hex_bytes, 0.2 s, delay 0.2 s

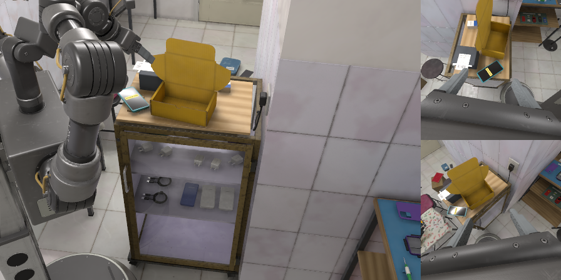R -169 590 1021, 46 76 45, 77 -9 -64, 82. L -346 702 1325, 64 77 -2, -20 14 -97, 96. Base. Camera 1970, 3 66 75, 100 -5 0

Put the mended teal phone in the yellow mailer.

7FA8097F980080080042480880A8018008008002097F98007FA
